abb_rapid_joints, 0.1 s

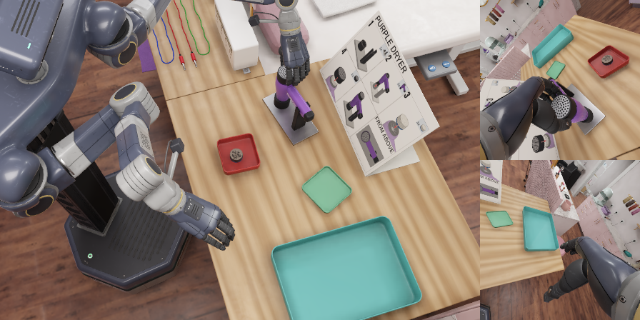R joints -60 94 54 106 -77 -98 -41, 473 -136 390, 0 0 -100, 100 0 0, 96, tips 15 -12 123, 21 106 124, 4 106 125, -13 107 122, -28 104 102. L joints 74 85 -89 62 119 -75 -71, 497 445 187, 0 1 -100, -58 81 1, 52, tips 15 -13 125, 21 -80 125, 4 -80 125, -12 -73 121, -28 -76 109. Torso joints 629. Base. Camera 643 -412 1450, -13 39 -91, 94 34 1
T_ROB_R: MoveAbsJ [-60.0,93.6,53.6,105.9,-77.1,-97.5,-41.3], vmax, fine, tool0;
T_ROB_R: g_MoveTo 96.0;
T_ROB_R: Set_thumb [14.9,-12.0,123.1];
T_ROB_R: Set_index [21.1,105.6,124.2];
T_ROB_R: Set_middle [3.9,106.3,125.3];
T_ROB_R: Set_ring [-12.6,106.7,121.6];
T_ROB_R: Set_little [-28.1,104.4,102.2];
T_ROB_L: MoveAbsJ [73.7,84.8,-88.7,62.3,118.9,-74.7,-71.2], vmax, fine, tool0;
T_ROB_L: g_MoveTo 51.7;
T_ROB_L: Set_thumb [15.3,-13.4,124.5];
T_ROB_L: Set_index [20.8,-80.2,125.1];
T_ROB_L: Set_middle [4.1,-79.9,124.9];
T_ROB_L: Set_ring [-12.2,-73.3,121.2];
T_ROB_L: Set_little [-27.7,-75.7,108.9];
Set_torso [629.0];
Set_base [0.0,0.0,0.0];

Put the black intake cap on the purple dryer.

T_ROB_R: MoveAbsJ [-60.0,93.7,53.5,105.8,-77.1,-97.6,-41.3], vmax, fine, tool0;
T_ROB_L: MoveAbsJ [62.6,84.9,-87.4,45.1,120.8,-93.3,-97.9], vmax, fine, tool0;
T_ROB_L: g_MoveTo 36.5;
T_ROB_L: Set_thumb [15.3,-25.8,123.4];
T_ROB_L: Set_index [20.6,-71.9,124.4];
T_ROB_L: Set_middle [4.5,-75.8,124.3];
T_ROB_L: Set_little [-27.6,-75.5,108.9];
Set_base [0.0,-0.1,0.0];
